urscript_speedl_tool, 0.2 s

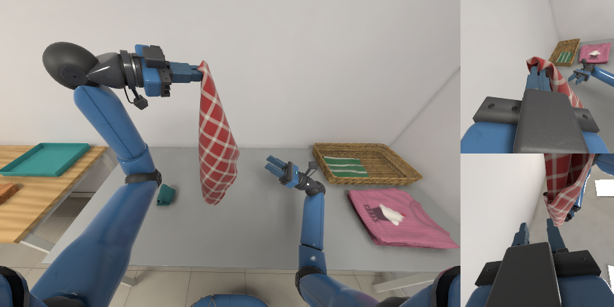R 160 446 438, -86 -42 29, -32 0 -95, 37. L -86 109 417, 84 17 51, 35 56 -76, 3. Base. Head 0 42. Camera 1601, 0 67 74, 100 0 0

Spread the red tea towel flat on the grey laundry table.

speedl(in_tool([0.000, 0.000, 0.000, 0.00, 0.00, 0.00]), a=5) # right
rq_move(156) # right
speedl(in_tool([0.000, 0.000, 0.000, 0.00, 0.00, 0.00]), a=5) # left
rq_move(255) # left
set_base([-0.038, -0.228, 0.00])
set_head([0.00, 0.00])
